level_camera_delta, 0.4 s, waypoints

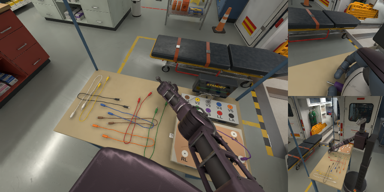R 166 640 459, -14 93 33, 93 0 38, 9, tips 15 23 90, 15 51 91, 6 38 53, -8 35 48, -18 35 43. Base. Head 31 57. Camera 1495, 0 84 54, 100 0 0

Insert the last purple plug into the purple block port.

R504436488511489505513t499493500i498512500m500499508r500497505l500499504 B500500500
